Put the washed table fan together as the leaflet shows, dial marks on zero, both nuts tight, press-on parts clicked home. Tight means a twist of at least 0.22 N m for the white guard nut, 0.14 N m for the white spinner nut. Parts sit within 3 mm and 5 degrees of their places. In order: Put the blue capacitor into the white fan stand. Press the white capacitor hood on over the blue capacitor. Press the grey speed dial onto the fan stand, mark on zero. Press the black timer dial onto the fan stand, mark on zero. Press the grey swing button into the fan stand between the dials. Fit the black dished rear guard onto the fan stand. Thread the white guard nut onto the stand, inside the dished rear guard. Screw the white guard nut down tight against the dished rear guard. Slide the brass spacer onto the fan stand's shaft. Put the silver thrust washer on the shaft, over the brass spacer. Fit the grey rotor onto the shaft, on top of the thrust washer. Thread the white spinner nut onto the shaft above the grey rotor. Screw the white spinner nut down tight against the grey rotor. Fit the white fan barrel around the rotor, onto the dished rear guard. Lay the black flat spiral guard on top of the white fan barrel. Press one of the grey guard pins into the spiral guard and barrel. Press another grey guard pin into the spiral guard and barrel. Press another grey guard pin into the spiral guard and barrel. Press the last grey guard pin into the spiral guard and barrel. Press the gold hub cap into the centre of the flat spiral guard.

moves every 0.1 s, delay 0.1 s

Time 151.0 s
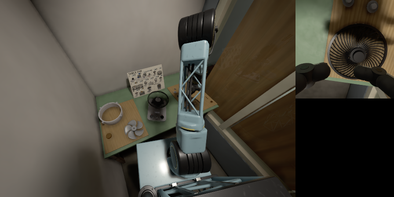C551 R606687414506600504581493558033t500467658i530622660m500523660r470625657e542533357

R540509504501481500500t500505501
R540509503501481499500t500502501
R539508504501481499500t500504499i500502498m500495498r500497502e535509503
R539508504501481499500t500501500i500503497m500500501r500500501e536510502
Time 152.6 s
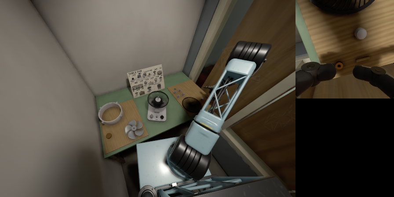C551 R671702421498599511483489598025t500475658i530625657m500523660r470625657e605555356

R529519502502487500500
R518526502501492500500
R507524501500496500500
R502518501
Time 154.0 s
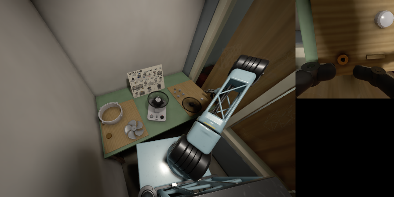C551 R682718421496599511465488593025t500475658i530625657m500523660r470625657e619572357

R500514499
R500511500
R500507500
hold
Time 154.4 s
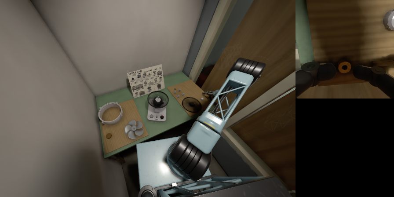C551 R681725421496599511465488593025t500475658i530625657m500523660r470625657e620576358

hold
Rt500502500m500498500
Rt500505500m500495500
hold
Rt500504500m500495500
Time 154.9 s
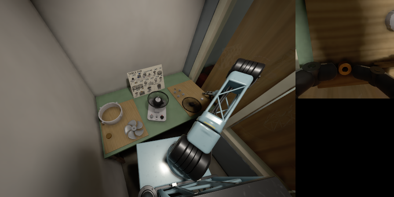C551 R681725421496599511465488593020t500477658i530625657m500520660r470625657e620577359

Rt500504500m500495500
Rt500498500m500499500
Rt500500498i500497502m500497498r500499501
Ri500494505m500496497r500495504
Rt500503498i500493506m500496498r500493506
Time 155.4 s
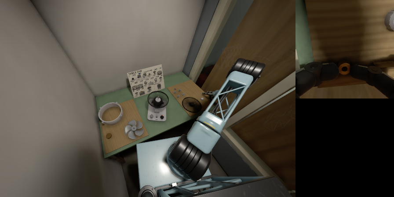C551 R681725421496599511465488593016t500478658i530624657m500518660r470625657e620577359

Ri500492506r500493506
Rt500502500i500492506r500492506
Ri500492506
Ri500492505r500497502
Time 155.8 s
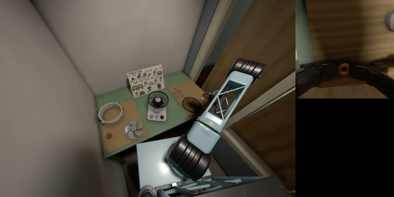C551 R681725421496599511465488593015t500479657i530615665m500517659r470617664e620577359

R500499500i500493504r500496503
R500496500r500495503
R499491500
R495480500500501500500t500502499i500499501r500498501
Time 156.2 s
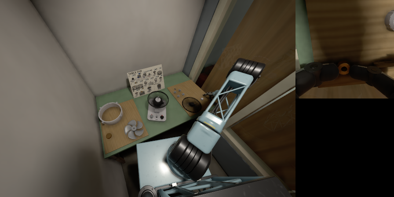C551 R681725421496599511465488593015t500479657i530606670m500517660r470611668e620577358

R488470499500503500500t500503499r500497501
R470467497500508500500
R451471495500512500500
R438475494499515500500
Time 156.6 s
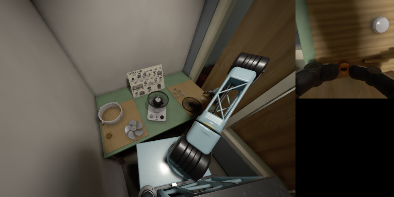C551 R676715421497599512470488595014t500479658i530606671m500517660r470606670e614566357

R435476493499516500500e448459504
R435477493499516500500
R434478493498516500500
R434478493498516501500
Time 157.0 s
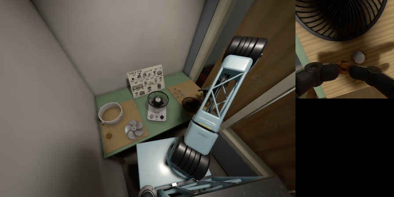C551 R650705418500599512491488599014t500479658i530605671m500517660r470605671e595549357

R435478493498516501500
R437478493499515501500
R437479494499515500500
R437479494498515500500e457476485
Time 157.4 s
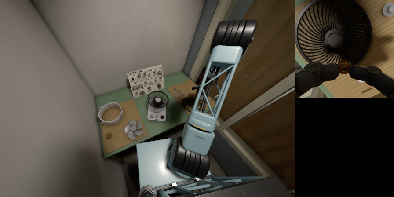C551 R624696415502599511514489598014t500479658i530605671m500517660r470605670e573536355

R435478494498515501500e468475478
R437478493498515501500e475476475
R438479493499515501500e476478475
R438479494499515500500e479481475
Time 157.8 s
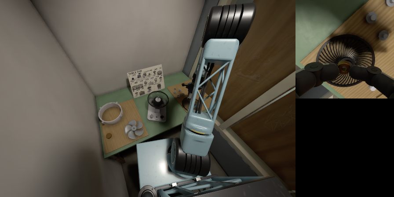C551 R598687413504599509535490593014t500479658i530605671m500517660r470605670e558526347

R438479494499515501500e481482476
R438479494499515501500e484484477
R438479494498515501500e486486478
R439479494499515501500e480488479
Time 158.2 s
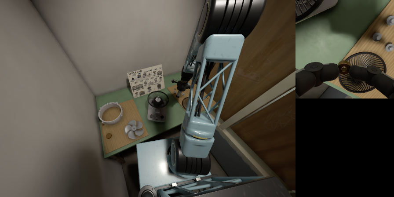C551 R572678410506600507555491583014t500479658i530605671m500517660r470605670e549518336

R439479494499516501500e473490481
R437479493499516501500
R436478494499516501500
R441484494499514501500
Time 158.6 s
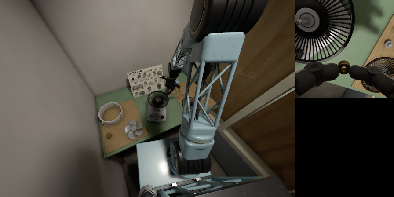C551 R547669408507600505572492569014t500479658i530605671m500517660r470605670e539513328

R448497495499513501500
R463510496499509501500
R482519498
R496518499
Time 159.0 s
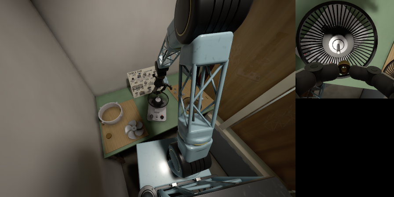C551 R526667405507600503583492555014t500479658i530605671m500517660r470605670e529513325

R501511500
hold
hold
hold
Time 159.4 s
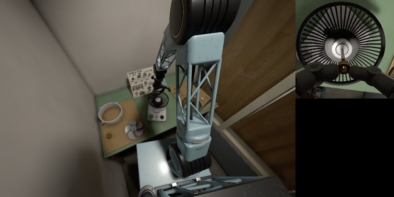C551 R525672405507600503584493554014t500479658i530605671m500517660r470605670e528514329

hold
R500506501500501500500
R500511501499501501500
R500513501
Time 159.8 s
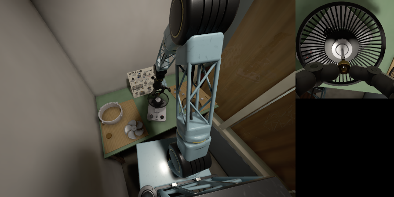C551 R525674405506600503584493554014t500479658i530605671m500517660r470605670e528515330

R500510501
R500508500
R500508500
hold
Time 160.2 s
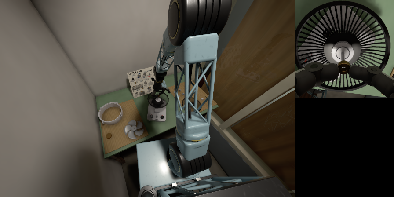C551 R525678406506600502584494554014t500479658i530605671m500517660r470605670e528517333

hold
hold
hold
R500507500501500498500
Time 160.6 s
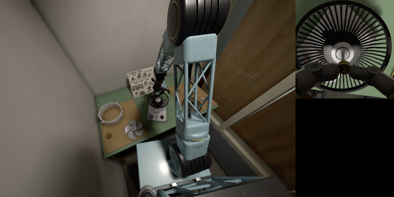C551 R525679406506600502584494554014t500479658i530605671m500517660r470605670e527517334

R500514499502500496500
R499518499503500495500
R499517500504500495500m500496499
R499516500503500495500
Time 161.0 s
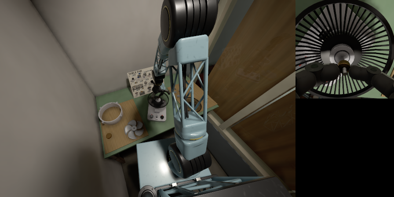C551 R525684405511599505584489554013t500480658i530605671m500516659r470605670e523519336

R499515499502500496500
R500513499t500502500
R500510499501500499500m500498500
hold
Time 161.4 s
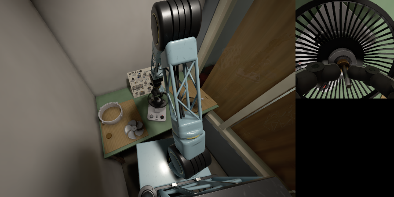C551 R525690405515599507583484553009t500482657i530605671m500514659r470605670e516523339

Rt500501500m500497499
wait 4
R500500500t500500501
hold
hold
hold
Rm500496499
hold
hold
Rt500500501
hold
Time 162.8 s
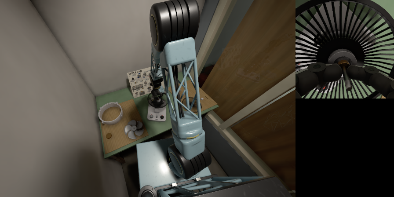C551 R524690406515599508583483553006t500484656i530605671m500513660r470605670e515523340

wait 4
R499502500t500499501i500502499m500498499r500502499
R499503500t500495501i500510494m500503500r500509495
Rt500492502i500516489m500508500r500513491
Rt500490503i500515489m500509501r500514490
R500497500t500490503m500509500r500512490
R501491500t500494504i500505495m500502501r500508494
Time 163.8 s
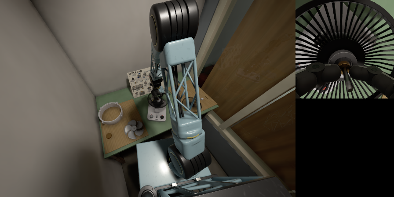C551 R524691406515599508583483553014t500481655i530619662m500519660r470617663e515523340

R501480501t500494502i500503497m500502500
R503468504t500496500m500503500
R512461514500503501500
R523463526499505502500
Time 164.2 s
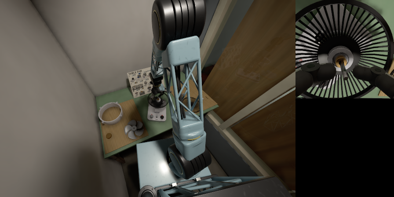C551 R525683406515599508583483553026t500474658i530621660m500523660r470625657e518520335

R533483538498507502500i500505496
R539505545498508502500
R541521547499509502500i500503497
R542525547499509502500
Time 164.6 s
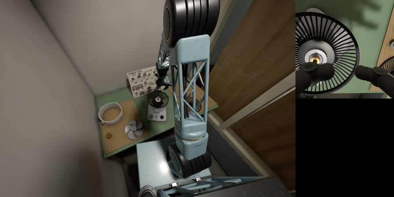C551 R536675420513599505588486546030t500472658i530624658m500526660r470625657e525521339

R542526546500509503500
R541526546500509503500
R541526546501509502500
R541526546501509502500
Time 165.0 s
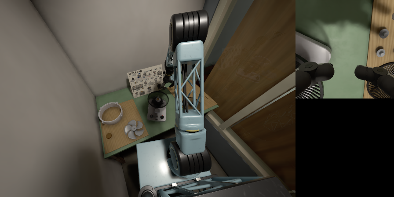C551 R554686439510600501594490534031t500472658i530625657m500526660r470625657e534534357

R541526546501509503500
R541526546501509503500e532542534
R541525546501509502500
R540526545501509502500
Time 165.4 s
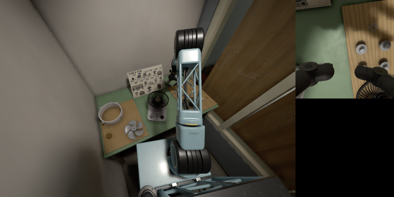C551 R570696457506600500597494522031t500472658i530625657m500526660r470625657e544550373

R534531539501507502500
R526535529501506502500
R514533517
R505527507
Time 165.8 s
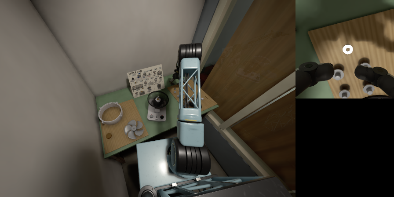C551 R584708473503600499599497511031t500472658i530625657m500526660r470625657e555570384

R499515501
R499505499
hold
hold
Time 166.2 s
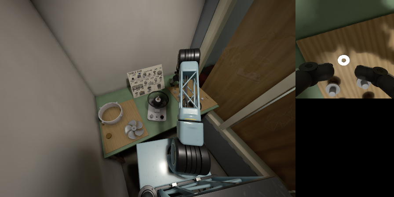C551 R586716475503600499599497510031t500472658i530625657m500526660r470625657e556576387

hold
R500509498500491500500
R500517496501482500500
R501522495501483500500
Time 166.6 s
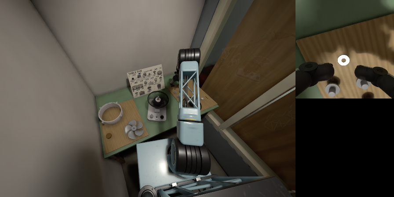C551 R586716475503600500599497514031t500472658i530625657m500526660r470625657e557576387

R500520497500490500500
R500517498
R499514500t500502500m500498500
R500508500501500500500t500505500m500495500
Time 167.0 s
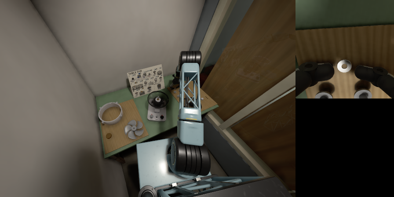C551 R586725473503600500595497531031t500472658i530625657m500526660r470625657e559580388

hold
Rm500495500
Rt500503501m500495500
Rm500495500
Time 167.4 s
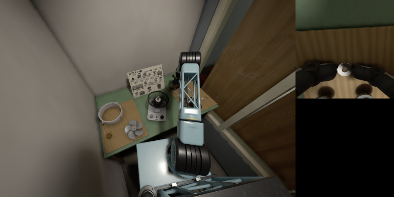C551 R586727473503600501595497531022t500476657i530625657m500521660r470625657e560581389

Rt500503501m500495500
R501502499t500503501m500495500
Rt500499500m500499499
Rt500500499i500495504m500497498r500498502
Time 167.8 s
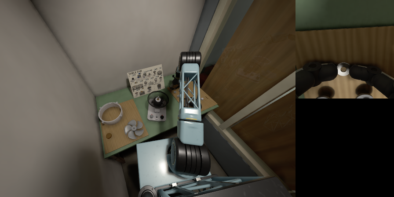C551 R586726473503600501595497531017t500477658i530625657m500517661r470625657e560581389

Ri500493506r500495504
Rt500502500i500493506m500496499r500494505
Ri500493505r500495504
Ri500493505r500494504
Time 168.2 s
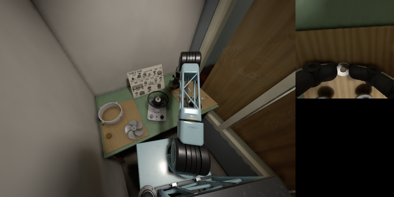C551 R586727473503600501595497531017t500476657i530619661m500517660r470620661e560581389

Ri500494504r500494504
Ri500496503r500494504
R500499499
R500493499i500496503r500496503
